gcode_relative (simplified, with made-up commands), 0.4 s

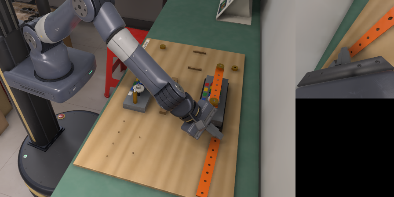R 772 -80 851, 70 20 -68, -27 -81 -52, 0. Base. Camera 773 -647 1521, -29 66 -70, 92 40 0

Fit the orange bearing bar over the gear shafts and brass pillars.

G91 G1 X-1.1 Y0.6 Z-3.3
